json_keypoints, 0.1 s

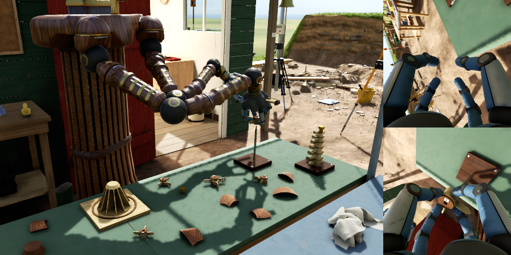R 730 187 259, 0 54 -84, -79 -51 -33, 36, tips 0 -27 177, 30 0 177, 0 29 178, -30 1 176. L 625 439 302, 72 26 -64, -16 -83 -53, 57, tips 0 39 179, 39 0 178, 0 -39 179, -39 0 179. Base. Camera 1078 -1436 769, -38 87 -33, 92 40 0
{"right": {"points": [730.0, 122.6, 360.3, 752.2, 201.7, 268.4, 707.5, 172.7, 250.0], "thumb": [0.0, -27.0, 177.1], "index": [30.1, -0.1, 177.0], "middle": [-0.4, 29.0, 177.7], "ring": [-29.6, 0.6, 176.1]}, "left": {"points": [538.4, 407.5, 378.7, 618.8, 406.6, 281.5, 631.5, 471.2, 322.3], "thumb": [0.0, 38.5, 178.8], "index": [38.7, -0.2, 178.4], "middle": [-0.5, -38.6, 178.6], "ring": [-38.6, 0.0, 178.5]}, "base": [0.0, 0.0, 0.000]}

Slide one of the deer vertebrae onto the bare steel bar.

{"right": {"points": [732.4, 125.1, 361.9, 746.8, 197.5, 265.0, 713.0, 176.3, 253.1], "thumb": [0.0, -20.6, 173.9], "index": [19.1, 3.7, 172.1], "middle": [3.3, 16.9, 171.6], "ring": [-24.7, 0.3, 174.2]}, "left": {"points": [538.7, 407.5, 378.6, 619.0, 406.5, 281.4, 631.8, 471.2, 322.2], "thumb": [0.0, 38.6, 178.8], "index": [38.8, -0.2, 178.4], "middle": [-0.5, -38.7, 178.5], "ring": [-38.7, 0.0, 178.5]}, "base": [0.0, 0.1, 0.000]}
